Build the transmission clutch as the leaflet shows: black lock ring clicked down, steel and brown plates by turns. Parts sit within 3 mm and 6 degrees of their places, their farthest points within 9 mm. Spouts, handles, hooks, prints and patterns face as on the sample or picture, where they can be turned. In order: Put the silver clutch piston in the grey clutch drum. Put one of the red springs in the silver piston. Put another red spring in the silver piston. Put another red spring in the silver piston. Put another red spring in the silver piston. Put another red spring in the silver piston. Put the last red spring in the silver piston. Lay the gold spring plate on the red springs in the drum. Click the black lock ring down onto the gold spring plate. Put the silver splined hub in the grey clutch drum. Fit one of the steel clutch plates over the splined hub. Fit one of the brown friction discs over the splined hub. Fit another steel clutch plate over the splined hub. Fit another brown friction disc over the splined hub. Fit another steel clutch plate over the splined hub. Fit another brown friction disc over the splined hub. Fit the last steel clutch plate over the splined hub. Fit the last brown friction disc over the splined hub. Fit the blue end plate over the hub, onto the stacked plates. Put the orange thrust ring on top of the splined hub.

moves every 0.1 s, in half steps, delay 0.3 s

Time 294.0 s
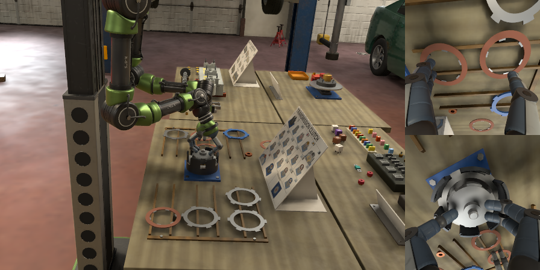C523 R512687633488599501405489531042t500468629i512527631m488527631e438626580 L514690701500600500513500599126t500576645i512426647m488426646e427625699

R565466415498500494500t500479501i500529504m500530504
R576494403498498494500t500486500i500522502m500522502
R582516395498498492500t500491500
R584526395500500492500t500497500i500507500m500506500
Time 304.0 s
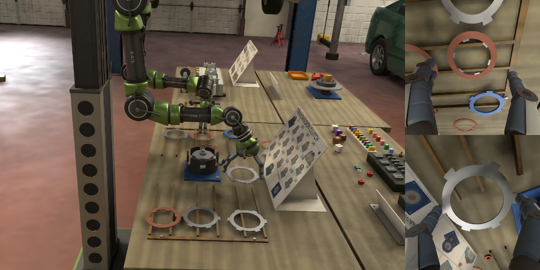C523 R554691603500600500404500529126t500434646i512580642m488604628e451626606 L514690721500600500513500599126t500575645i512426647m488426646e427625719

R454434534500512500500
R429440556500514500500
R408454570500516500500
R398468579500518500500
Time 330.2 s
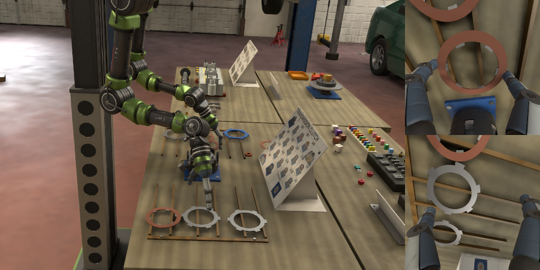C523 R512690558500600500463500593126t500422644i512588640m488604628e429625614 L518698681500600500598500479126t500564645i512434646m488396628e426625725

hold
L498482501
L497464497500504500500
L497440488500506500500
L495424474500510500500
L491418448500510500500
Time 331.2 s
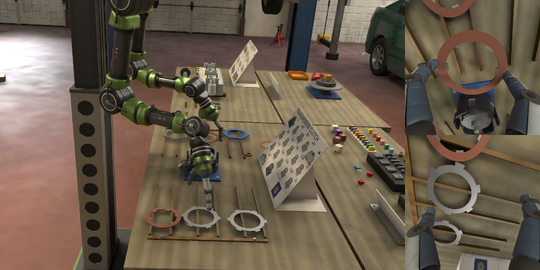C523 R512690558500600500463500593126t500422644i512588640m488604628e429625614 L517684675500600500597500474126t500564645i512434646m488396628e426625726

L483480376499514502500t500493501
L483488376499514502500t500488502
R498498501 L482494380500514500500t500483502
L485510398500512500500t500479503
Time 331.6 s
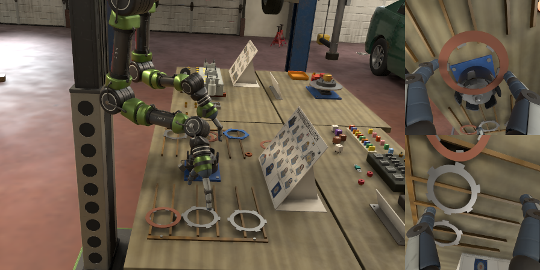C523 R512690558500600500463500593126t500422644i512588640m488604628e429625614 L515677656501600500594499466126t500567644i512436647m488396628e435626723

L488526422498510501500
L493534454498508501500
L494532481
L497522497
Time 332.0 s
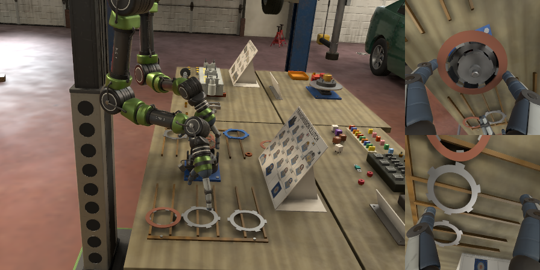C523 R512690558500600500463500593126t500422644i512588640m488604628e429625614 L512677636500600501591500459126t500563645i512433646m488396628e444627713

L498512501
hold
hold
hold
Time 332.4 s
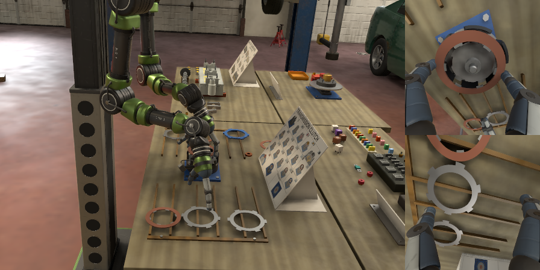C523 R512690558500600500463500593126t500422644i512588640m488604628e429625614 L512682632500600500590500456126t500561646i512432645m488396628e446626710

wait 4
L497498503
hold
hold
L499498502
hold
hold
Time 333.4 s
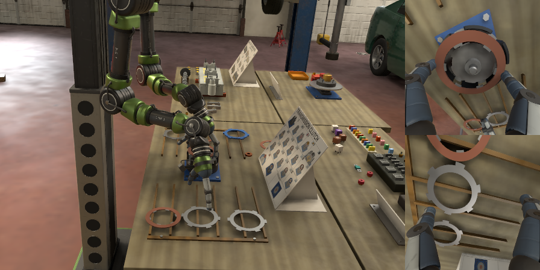C523 R512690558500600500463500593126t500422644i512588640m488604628e429625614 L512683632500600500590500456126t500561646i512432645m488396628e446626710

L501504502499500498500
L504508499499502496500
L504508499
hold
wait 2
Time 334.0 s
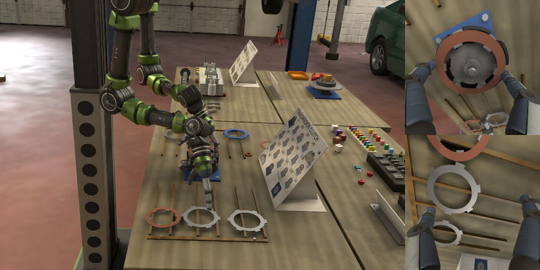C523 R512690558500600500463500593126t500422644i512588640m488604628e429625614 L512683632501600499590499456126t500561646i512432645m488396628e446626710

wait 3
L498502501500498500500
L498506501
L498510501
L498512501
L498514501
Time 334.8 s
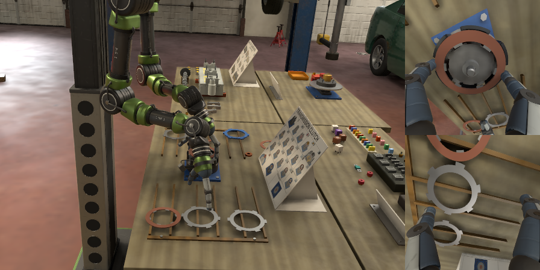C523 R512690558500600500463500593126t500422644i512588640m488604628e429625614 L513684631501600499590498456126t500561646i512432645m488396628e446626710

L498518501t500501500
L496520501t500502500
L498520501t500502500
L500514500t500498501
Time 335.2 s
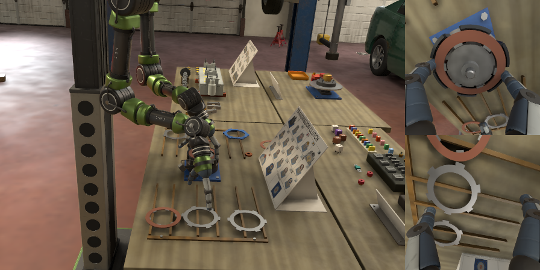C523 R512690558500600500463500593126t500422644i512588640m488604628e429625614 L513686631502600499590498456126t500561646i512432645m488396628e446626710

Lt500494502
Lt500490502
hold
hold
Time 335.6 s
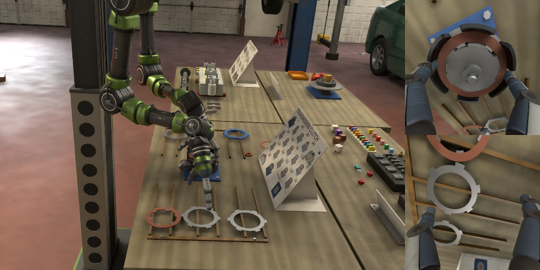C523 R512690558500600500463500593126t500422644i512588640m488604628e429625614 L512689632501600499590499457126t500566645i512435646m488396628e446626710

L498500499
L496500499t500495501
Lt500493501
L496500499t500490501
